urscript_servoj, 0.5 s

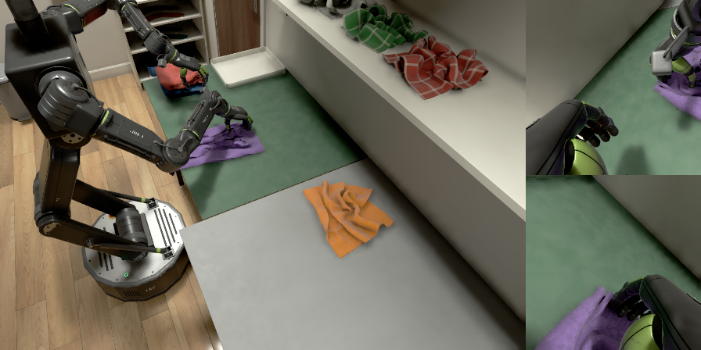R joints 44 18 -59 80 19 -64 46, 571 -60 824, 1 1 -100, 99 14 1, 52, tips 15 13 125, 21 81 125, 4 79 125, -13 81 122, -27 83 109. L joints 90 48 -111 122 34 -57 80, 470 130 947, 9 -2 -100, -96 27 -10, 50, tips 15 -14 125, 21 -79 125, 4 -80 125, -12 -80 122, -27 -82 109. Torso joints 476. Base. Camera 199 -1102 1803, 28 59 -76, 91 -42 0
servoj([0.7660, 0.3165, -1.0303, 1.3983, 0.3331, -1.1246, 0.8082]) # right
rq_move(117) # right
set_thumb([0.015, 0.013, 0.125]) # right
set_index([0.021, 0.081, 0.125]) # right
set_middle([0.004, 0.079, 0.125]) # right
set_ring([-0.013, 0.081, 0.122]) # right
set_little([-0.027, 0.083, 0.109]) # right
servoj([1.5673, 0.8349, -1.9362, 2.1301, 0.5907, -0.9985, 1.3973]) # left
rq_move(122) # left
set_thumb([0.015, -0.014, 0.125]) # left
set_index([0.021, -0.079, 0.125]) # left
set_middle([0.004, -0.080, 0.125]) # left
set_ring([-0.012, -0.080, 0.122]) # left
set_little([-0.027, -0.082, 0.109]) # left
set_torso([0.476])
set_base([0.000, 0.000, 0.0000])

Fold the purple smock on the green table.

servoj([0.7757, 0.3053, -1.0282, 1.3714, 0.3384, -1.1141, 0.7988]) # right
rq_move(111) # right
set_thumb([0.015, 0.012, 0.125]) # right
set_index([0.021, 0.081, 0.126]) # right
set_middle([0.004, 0.082, 0.125]) # right
set_ring([-0.013, 0.082, 0.122]) # right
rq_move(123) # left
set_thumb([0.015, -0.015, 0.125]) # left
set_ring([-0.013, -0.079, 0.122]) # left
set_base([0.000, 0.000, -0.0002])
